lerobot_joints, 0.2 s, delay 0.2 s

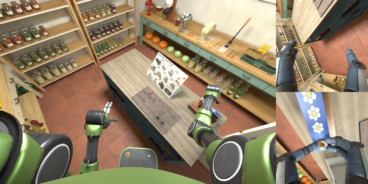R joints 31 24 67 -25 -58 -140, 566 -559 156, -1 -1 -100, -44 90 -1, 17, tips 0 -18 129, 12 15 131, -12 17 131. L joints 0 -29 140 0 -107 0, 370 221 271, 69 0 -72, -72 0 -69, 126, tips 0 75 145, 12 -74 147, -12 -74 147. Torso joints 815. Base. Camera 102 3 987, 54 3 -84, 6 -100 0
{"right_j1.pos": 30.8, "right_j2.pos": 23.9, "right_j3.pos": 67.4, "right_j4.pos": -25.1, "right_j5.pos": -58.4, "right_j6.pos": -140.3, "right_grip.pos": 13, "right_thumb_x.pos": 0.0, "right_thumb_y.pos": -18.3, "right_thumb_z.pos": 129.3, "right_index_x.pos": 11.5, "right_index_y.pos": 14.5, "right_index_z.pos": 130.8, "right_middle_x.pos": -11.5, "right_middle_y.pos": 16.5, "right_middle_z.pos": 130.9, "left_j1.pos": 0.0, "left_j2.pos": -28.9, "left_j3.pos": 140.4, "left_j4.pos": -0.1, "left_j5.pos": -107.3, "left_j6.pos": 0.0, "left_grip.pos": 100, "left_thumb_x.pos": 0.0, "left_thumb_y.pos": 75.2, "left_thumb_z.pos": 145.4, "left_index_x.pos": 11.5, "left_index_y.pos": -74.0, "left_index_z.pos": 146.6, "left_middle_x.pos": -11.5, "left_middle_y.pos": -74.0, "left_middle_z.pos": 146.6, "t1.pos": 815.2, "forward.pos": 0.0, "left.pos": 0.0, "turn_left.pos": 0.0}

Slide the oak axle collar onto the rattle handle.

{"right_j1.pos": 30.8, "right_j2.pos": 23.9, "right_j3.pos": 67.4, "right_j4.pos": -25.1, "right_j5.pos": -58.4, "right_j6.pos": -140.3, "right_grip.pos": 20, "right_thumb_x.pos": 0.0, "right_thumb_y.pos": -23.5, "right_thumb_z.pos": 129.5, "right_index_x.pos": 11.5, "right_index_y.pos": 19.7, "right_index_z.pos": 131.0, "right_middle_x.pos": -11.5, "right_middle_y.pos": 21.6, "right_middle_z.pos": 131.1, "left_j1.pos": 0.0, "left_j2.pos": -28.9, "left_j3.pos": 140.4, "left_j4.pos": -0.1, "left_j5.pos": -107.4, "left_j6.pos": 0.1, "left_grip.pos": 100, "left_thumb_x.pos": 0.0, "left_thumb_y.pos": 75.2, "left_thumb_z.pos": 145.4, "left_index_x.pos": 11.5, "left_index_y.pos": -74.1, "left_index_z.pos": 146.5, "left_middle_x.pos": -11.5, "left_middle_y.pos": -74.1, "left_middle_z.pos": 146.5, "t1.pos": 815.1, "forward.pos": 0.0, "left.pos": 0.0, "turn_left.pos": 0.0}
